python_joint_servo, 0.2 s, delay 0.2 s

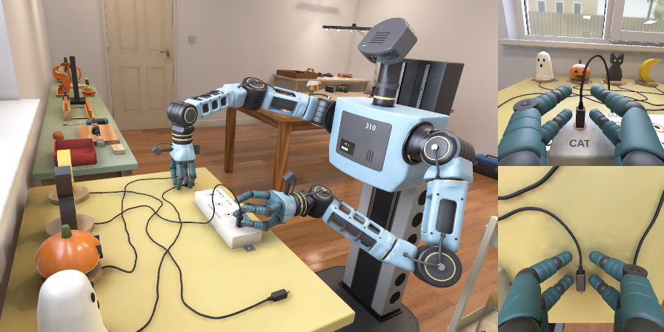R joints 105 27 -117 58 112 -81 115, 606 -232 765, 0 0 -100, 2 -100 0, 21, tips 19 -19 131, 19 18 131, -19 18 131, -19 -18 131. L joints 19 26 -49 120 -49 -60 162, 556 94 823, 100 0 5, 0 -100 4, 23, tips 19 19 131, 19 -19 131, -19 -20 131, -19 20 131. Torso joints 482. Base. Camera 871 679 1187, -45 -82 -35, -89 46 7
right.servo_j([1.838, 0.474, -2.047, 1.010, 1.962, -1.408, 2.000])
right.gripper.move(0.021)
right.move_thumb(0.019, -0.019, 0.131)
right.move_index(0.019, 0.018, 0.131)
right.move_middle(-0.019, 0.018, 0.131)
right.move_ring(-0.019, -0.018, 0.131)
left.servo_j([0.323, 0.460, -0.860, 2.096, -0.862, -1.046, 2.824])
left.gripper.move(0.023)
left.move_thumb(0.019, 0.019, 0.131)
left.move_index(0.019, -0.019, 0.131)
left.move_middle(-0.019, -0.020, 0.131)
left.move_ring(-0.019, 0.020, 0.131)
torso.move(0.482)
base.move(0.000, 0.000, 0.000)

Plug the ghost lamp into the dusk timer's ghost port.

right.servo_j([1.836, 0.475, -2.047, 1.010, 1.961, -1.406, 2.000])
right.move_thumb(0.019, -0.018, 0.131)
right.move_index(0.019, 0.019, 0.131)
right.move_middle(-0.019, 0.019, 0.131)
right.move_ring(-0.019, -0.019, 0.131)
left.servo_j([0.228, 0.454, -0.833, 2.208, -0.892, -1.066, 2.752])
left.gripper.move(0.022)
left.move_thumb(0.019, 0.020, 0.132)
